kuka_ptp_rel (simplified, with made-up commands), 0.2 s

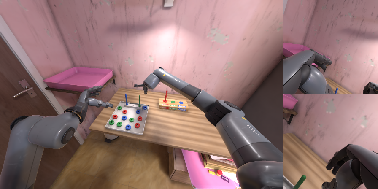R joints 67 44 -49 72 -143 61 -127, 762 -126 190, 27 2 -96, 95 -15 26, 28, tips 17 25 123, 26 69 125, 6 69 125, -13 40 67. L joints 7 29 6 142 -154 63 -106, 520 116 333, 61 -68 -42, -80 -53 -30, 96, tips 17 13 122, 29 -106 124, 6 -107 125, -18 -107 121. Torso joints 631. Camera 138 -12 602, 81 -11 -58, -13 -99 0

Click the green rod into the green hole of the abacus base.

R: PTP_REL {A1 0.15, A2 -2.32, A3 -0.90, A4 -0.18, A5 -1.18, A6 -0.93, A7 0.78}
R: GRIP(27.7)
L: PTP_REL {A1 0.13, A2 -0.02, A3 -0.03, A4 -0.01, A5 -0.04, A6 0.12, A7 0.02}
